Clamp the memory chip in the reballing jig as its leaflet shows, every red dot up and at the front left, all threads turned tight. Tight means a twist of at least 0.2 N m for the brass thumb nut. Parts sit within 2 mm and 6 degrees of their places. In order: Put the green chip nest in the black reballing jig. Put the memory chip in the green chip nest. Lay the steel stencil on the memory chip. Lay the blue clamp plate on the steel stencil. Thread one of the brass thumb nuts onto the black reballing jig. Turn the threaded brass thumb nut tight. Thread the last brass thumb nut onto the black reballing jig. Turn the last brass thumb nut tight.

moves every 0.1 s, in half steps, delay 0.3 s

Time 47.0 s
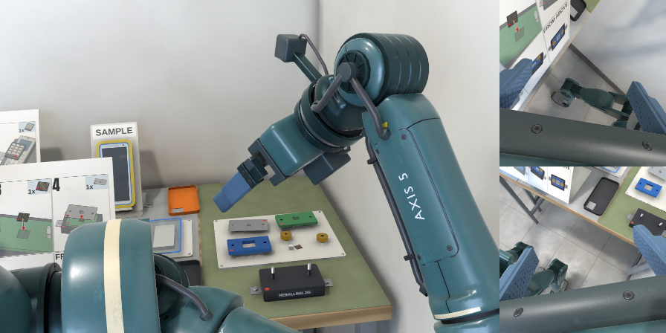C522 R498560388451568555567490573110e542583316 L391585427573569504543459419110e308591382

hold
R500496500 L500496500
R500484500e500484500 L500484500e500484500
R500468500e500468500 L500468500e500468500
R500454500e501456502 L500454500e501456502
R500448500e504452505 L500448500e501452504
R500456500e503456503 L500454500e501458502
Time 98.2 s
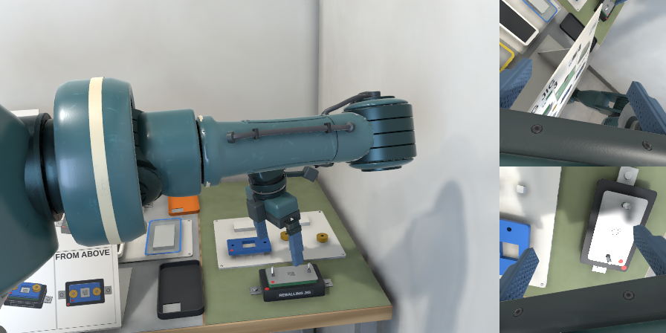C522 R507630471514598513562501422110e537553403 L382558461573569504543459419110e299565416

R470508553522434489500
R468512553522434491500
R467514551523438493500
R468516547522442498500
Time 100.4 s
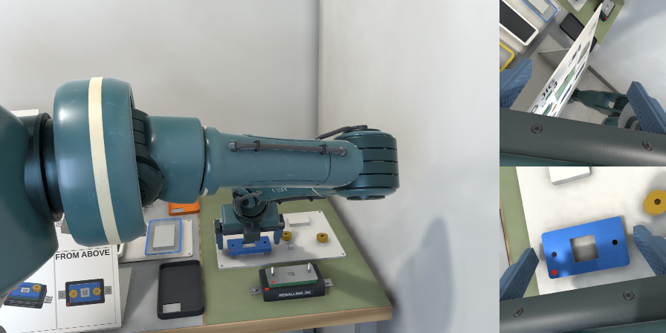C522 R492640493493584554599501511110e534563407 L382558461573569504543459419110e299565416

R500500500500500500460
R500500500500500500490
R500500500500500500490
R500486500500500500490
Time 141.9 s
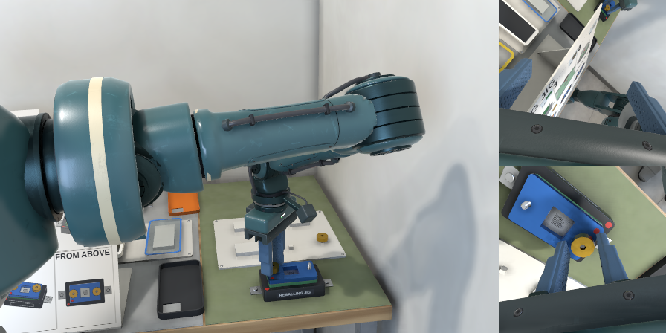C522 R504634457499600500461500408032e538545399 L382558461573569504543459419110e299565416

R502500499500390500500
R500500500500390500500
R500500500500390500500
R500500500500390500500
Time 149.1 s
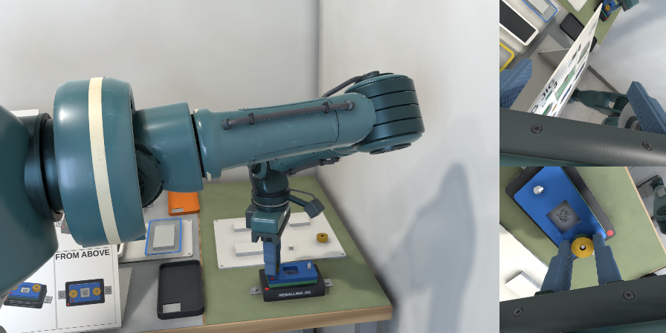C522 R504634457499600500473500404024e538544400 L382558461573569504543459419110e299565416

hold
hold
R500500500500506500500
R500500500500512500500
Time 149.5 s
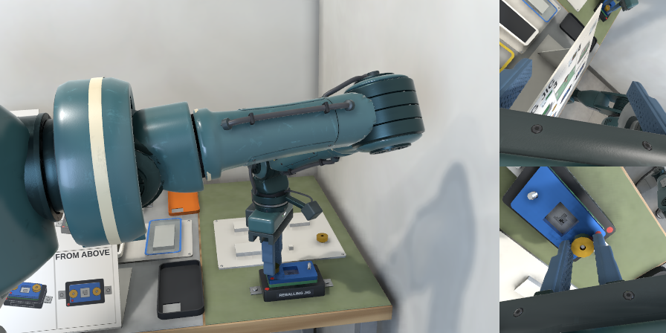C522 R504634457499600500461500408025e538544400 L382558461573569504543459419110e299565416

hold
hold
R500500500500502500500
hold
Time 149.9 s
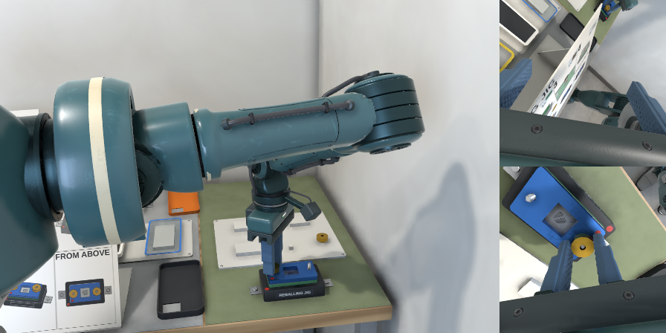C522 R504634457499600500456500410025e538544400 L382558461573569504543459419110e299565416

R500500500500502500515
hold
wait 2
R502498501500498500500
R507484508500490500500
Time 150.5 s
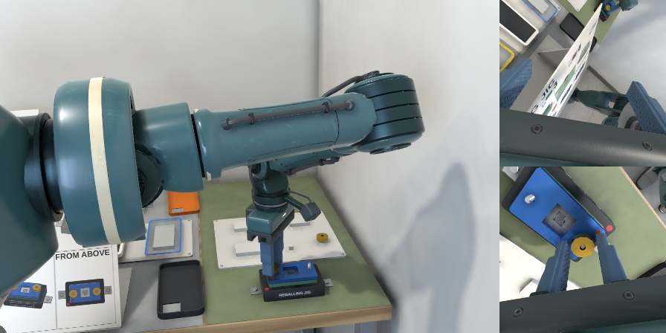C522 R504634457499600500456500410039e538544400 L382558461573569504543459419110e299565416

R511472517500478500500
R522478533500460500500
R533492547500442500500
R536502552500434500500
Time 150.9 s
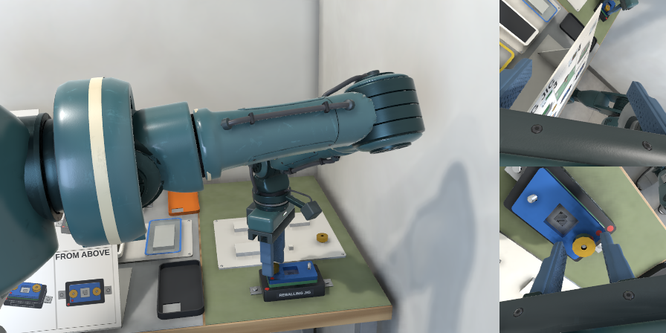C522 R505631459499600500463500407040e538543399 L382558461573569504543459419110e299565416

R536502552499434498500
R536502552499434498500
R537502554500432500500e488550524
R537502554502432499500
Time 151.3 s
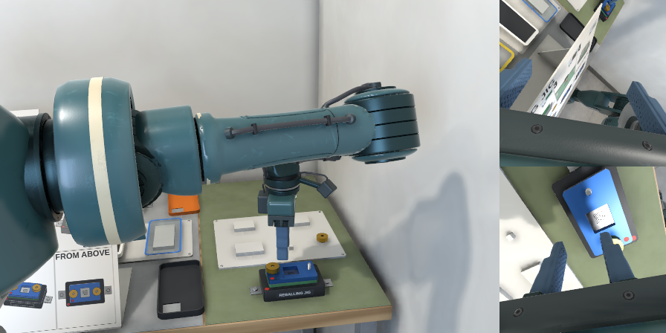C522 R512630468499600500500500400040e537552402 L382558461573569504543459419110e299565416

R537500554502432499500
R536504552500432500500
R537506554500432500500
R537512554502432499500
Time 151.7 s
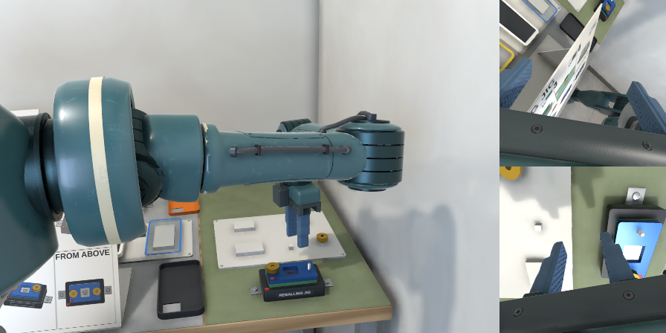C522 R519631479499600500547501412040e534563408 L382558461573569504543459419110e299565416

R536518552502434499500
R534522546502438499500
R529524542502444499500
R524520532501458498500
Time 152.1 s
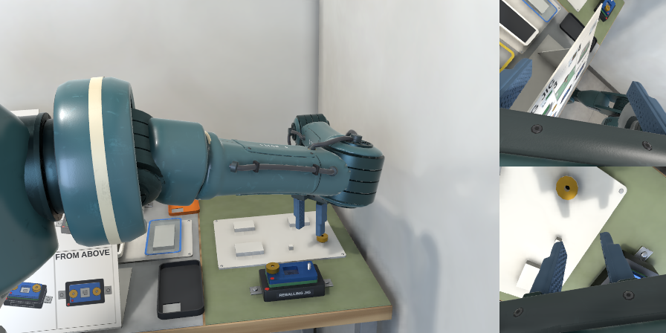C522 R527632491499600501583501444040e528571417 L382558461573569504543459419110e299565416

R515514523499472498500
R508506512500486500500
R503502503
hold
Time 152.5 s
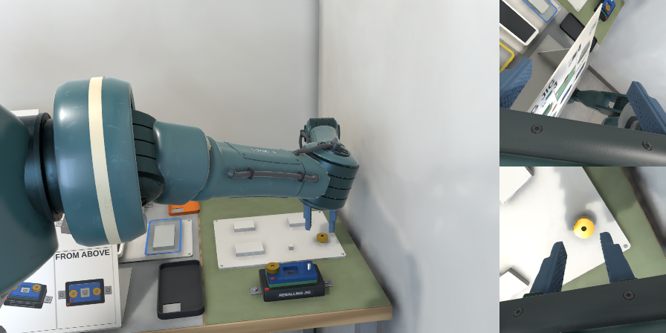C522 R533637499499600500598501479040e522574425 L382558461573569504543459419110e299565416

hold
R500514500
R500528500
R500532500
